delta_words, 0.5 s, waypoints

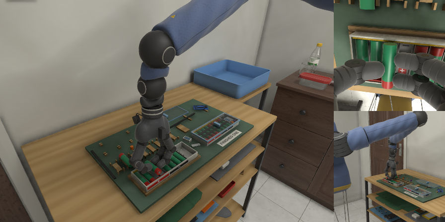R -41 473 467, -1 99 -14, 74 10 67, 11, tips 0 -18 159, 15 15 160, -15 15 160. Base. Camera 520, 0 50 87, 100 -1 0

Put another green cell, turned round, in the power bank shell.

R right 1 down 10 near 1 tipaway 3 tipleft 3 close 11t500506497i500497498m500496499 B500500500
